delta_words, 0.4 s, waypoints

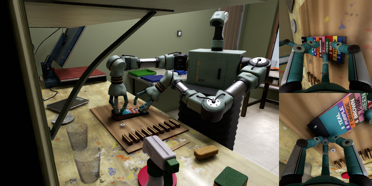R -113 382 846, 0 100 0, 83 0 -56, 16, tips 0 -16 146, 14 8 146, -14 8 146. L -5 398 934, -72 70 2, 46 45 76, 37, tips 0 26 146, 23 -13 146, -23 -14 147. Base. Camera 445, 0 32 95, 100 1 0

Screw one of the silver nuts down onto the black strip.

R left 1 near 1 cw 65 close 15t500509496i488494494m512492494 L down 11 tipright 1 open 16t500512503i500500500m486503502 B500500500
